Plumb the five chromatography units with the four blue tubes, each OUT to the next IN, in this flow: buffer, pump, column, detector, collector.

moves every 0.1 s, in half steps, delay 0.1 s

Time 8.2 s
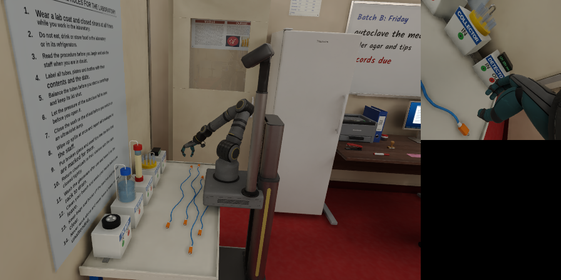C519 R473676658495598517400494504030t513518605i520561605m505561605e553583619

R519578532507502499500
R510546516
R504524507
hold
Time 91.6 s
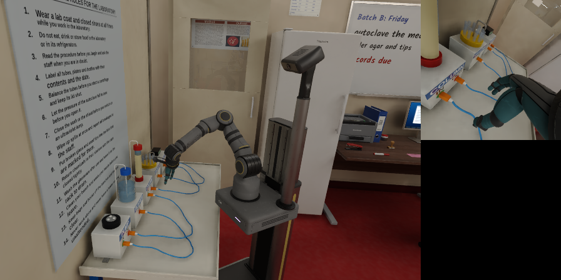C519 R454666556478597492515512598060t512503604i520576605m506576605e521589576

hold
hold
hold
hold
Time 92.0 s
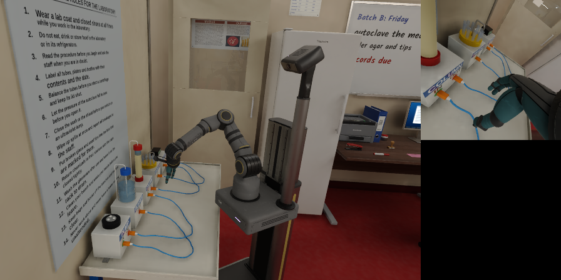C519 R455665555479597491515512598060t512503604i520576605m506576605e522588576

hold
hold
hold
hold
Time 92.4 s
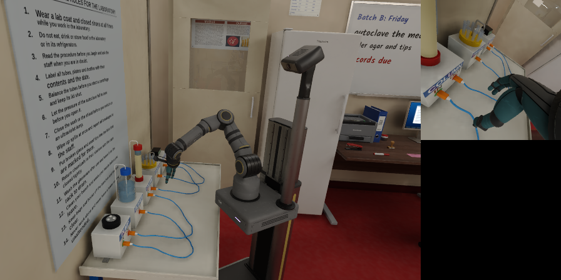C519 R455665555479597491515512598060t512503604i520576605m506576605e522588576

hold
hold
hold
hold
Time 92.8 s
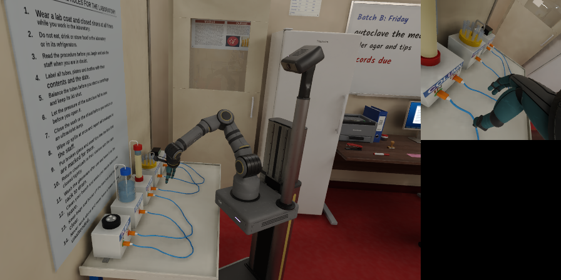C519 R455665555479597491515512598060t512503604i520576605m506576605e522588576

done
